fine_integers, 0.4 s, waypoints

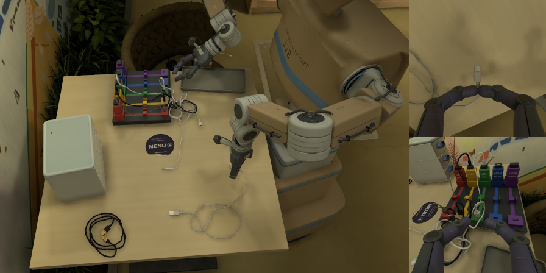R 434 -227 103, 83 0 -55, -11 -98 -17, 23, tips 0 -20 147, 0 20 147. L 366 188 52, 0 0 -100, -69 -73 0, 0, tips 0 8 130, 0 -7 132. Base. Camera 685 730 1124, -20 -53 -82, -94 34 1
43417,-22713,10332,-26765,2706,-14338,2283,0,-1986,14654,0,1957,14661,36600,18790,5158,-29175,11631,-32,0,0,826,12955,0,-681,13151,0,0,0

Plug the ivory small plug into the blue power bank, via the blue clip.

43420,-22808,10297,-26780,2699,-14331,2293,0,-1983,14659,0,2029,14700,29273,6704,3246,-30046,9237,47,0,0,-185,12286,0,1087,11880,-3,-6,0
